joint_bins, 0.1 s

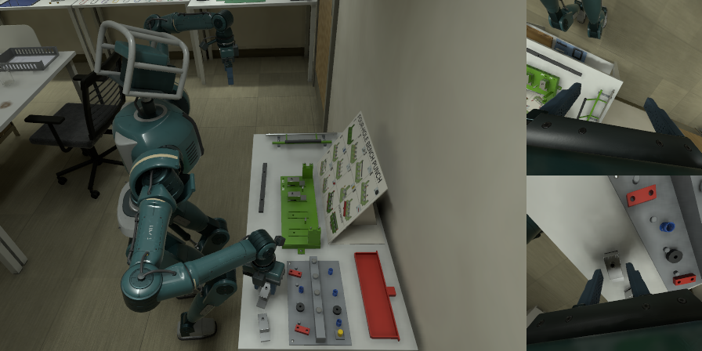R joints 106 102 -118 123 -99 82 -36, 290 -443 48, 0 0 -100, 85 -53 0, 41. L joints 4 124 27 115 134 -99 36, 304 321 356, 0 0 -100, 0 100 0, 110. Torso joints 329. Base. Camera 217 -1004 1007, 11 73 -67, 98 -19 -4

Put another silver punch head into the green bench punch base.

126 127 125 127 126 123 128 94 128 128 128 128 128 128 128 255 128 128 128 128
